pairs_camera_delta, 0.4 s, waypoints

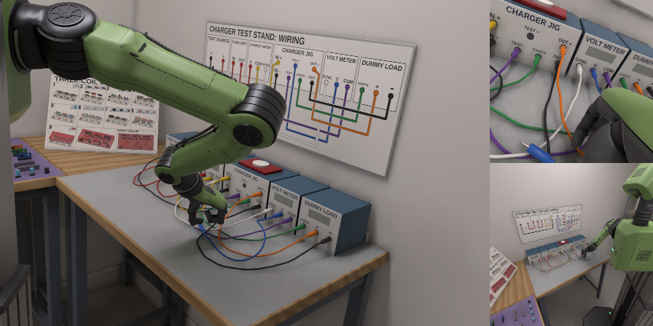R -100 158 1096, -16 86 48, 91 -7 42, 7, tips 17 31 106, 18 62 108, 6 44 74, -10 40 66. Base. Camera 536, 11 -95 -31

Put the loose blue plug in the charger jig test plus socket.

position x=+8 y=+9 z=+9 rotation rx=-2.0 ry=+2.4 rz=-2.8 grip=+1 thumb thumb_x=+0 thumb_y=+0 thumb_z=+0 index index_x=+0 index_y=+0 index_z=+0 middle middle_x=+0 middle_y=-1 middle_z=+0 ring ring_x=+0 ring_y=+0 ring_z=+0 | base forward=+0 left=+0 turn_left=+0.0
